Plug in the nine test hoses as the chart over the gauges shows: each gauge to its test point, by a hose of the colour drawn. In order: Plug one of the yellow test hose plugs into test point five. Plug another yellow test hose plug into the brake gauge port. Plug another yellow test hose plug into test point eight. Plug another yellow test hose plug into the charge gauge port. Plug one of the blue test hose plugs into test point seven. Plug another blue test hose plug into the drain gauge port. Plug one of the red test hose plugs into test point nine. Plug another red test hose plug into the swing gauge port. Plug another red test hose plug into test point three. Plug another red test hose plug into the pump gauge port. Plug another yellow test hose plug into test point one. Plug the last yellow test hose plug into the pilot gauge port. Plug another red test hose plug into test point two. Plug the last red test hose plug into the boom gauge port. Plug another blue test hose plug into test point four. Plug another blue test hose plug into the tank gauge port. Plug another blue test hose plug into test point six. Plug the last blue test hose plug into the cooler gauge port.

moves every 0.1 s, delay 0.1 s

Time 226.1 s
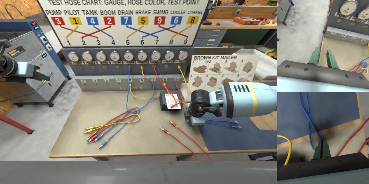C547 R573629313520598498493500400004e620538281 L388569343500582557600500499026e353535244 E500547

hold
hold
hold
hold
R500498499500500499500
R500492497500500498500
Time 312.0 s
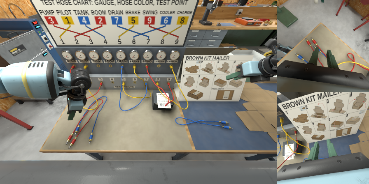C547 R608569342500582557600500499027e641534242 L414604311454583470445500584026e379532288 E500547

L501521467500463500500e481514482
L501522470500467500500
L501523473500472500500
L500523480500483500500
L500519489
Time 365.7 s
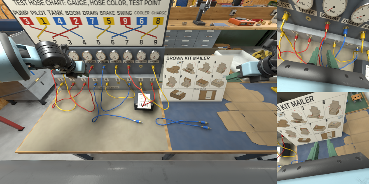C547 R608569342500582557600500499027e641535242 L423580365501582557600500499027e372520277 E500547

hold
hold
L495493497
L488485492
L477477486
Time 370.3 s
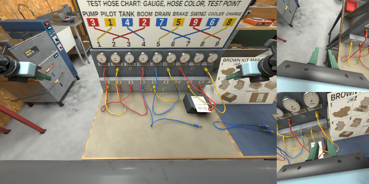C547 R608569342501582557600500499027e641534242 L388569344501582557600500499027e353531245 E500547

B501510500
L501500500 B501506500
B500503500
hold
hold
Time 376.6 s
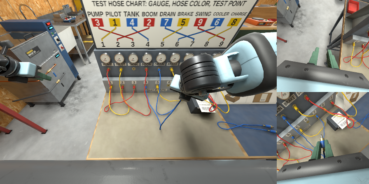C547 R545573324527582550589499454013e606515289 L388569344501582557600500499027e353531245 E500547

R448488533500473501500
R448495536501478501500
R450501538501484501500
R452507540500492500500
R454513541
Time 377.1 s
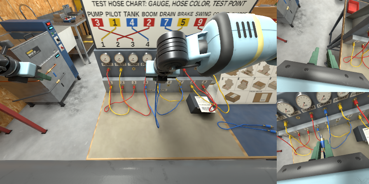C547 R517567342502583556600500497013e591515297 L388569344500582557600500499027e353531245 E500547

R458519542
R462524543501500501500
R469528541
R477528538
R487523530
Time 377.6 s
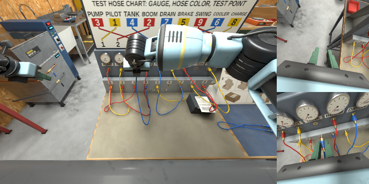C547 R496577365501583556600500499013e566524305 L388569344500582557600500499027e353531245 E500547

R494517520
R499510510
R501504503
hold
hold
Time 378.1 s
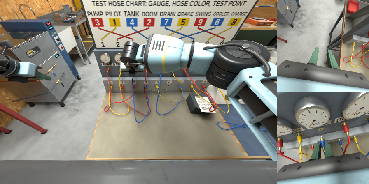C547 R491585375500582557600500499013e558530306 L388569344501582557600500499027e353531245 E500547

hold
hold
R501500507499500500500
R501500513
R501500514499500500500
R500500513
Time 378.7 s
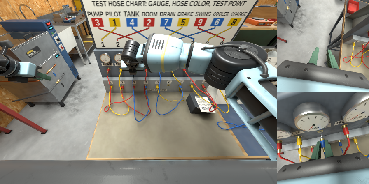C547 R492585377500583556600500499013e557531307 L388569344501582557600500499027e353531245 E500547

R500500513
R501500514
R501500516
R501500517
R501500516
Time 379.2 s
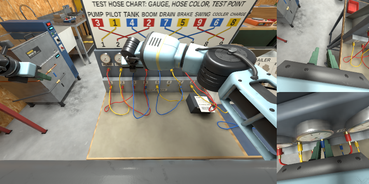C547 R492584383501584554600500499013e552533307 L388569345501582557600500499027e353531246 E500547

R501500512
R501500508
R501500505
R501501503
R501501502
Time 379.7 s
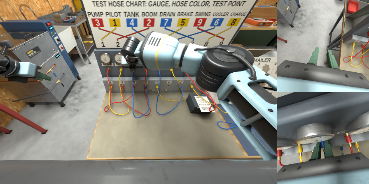C547 R492585383501584554600500499013e552533307 L388569344501582557600500499027e353531245 E500547

R501501502
hold
hold
R501501499
R501501498
hold
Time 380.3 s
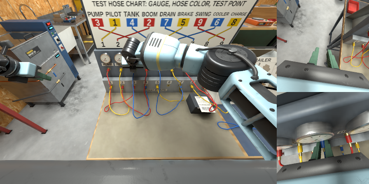C547 R492585383500583556600500499013e553532307 L388569344501582557600500499027e353531245 E500547

R500500500499500500514
hold
hold
hold
hold
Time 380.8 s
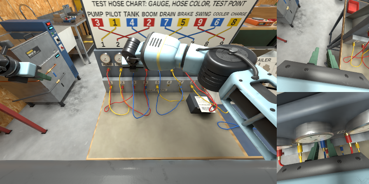C547 R492585383500583555600500500027e553532306 L388569344501582557600500499027e353531245 E500547

hold
R501492494
R504482488
R512471480
R521466474
R531464470
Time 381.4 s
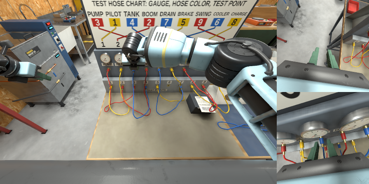C547 R494578378500583555600500500027e559527306 L388569344501582557600500499027e353531245 E500547

R539467468
R546471469
R550476471
R553482472
R555486473499501499500
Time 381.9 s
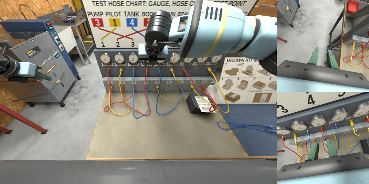C547 R516561361500583556600500500027e586516299 L388569344501582557600500499027e353531245 E500547

R557489474500505499500e549495472
R557492475500508500500e545497470
R558496476499511500500e542501469
R559500477499513500500e537504469
R560502478500515499500
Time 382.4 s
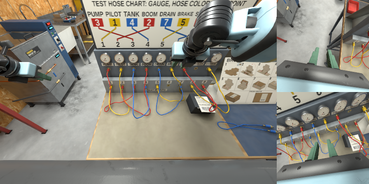C547 R546556347506583555599500489027e612514284 L388570344501582557600500499027e353531245 E500547

R560505479499516499500
R560506480500517500500
R560509480500518500500
R559512481500518499500
R558513483500518499500e521514466
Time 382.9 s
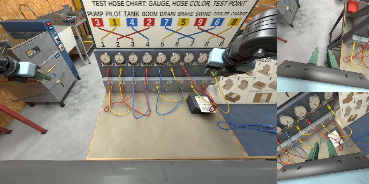C547 R578558334522583552592501460027e630521264 L388569344501582557600500499027e353531245 E500547

R558516483499519499500
R558517483500520500500
R557520484500520500500
R556521485500520499500
R555523486500520499500
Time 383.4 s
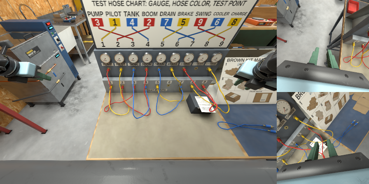C547 R610567325539583540572501430027e640531246 L388569344501582557600500499027e353531245 E500547

R556525487500520499500
R555527487500520499500
R554529488500521500500
R552531489500521500500
R551533490500521499500
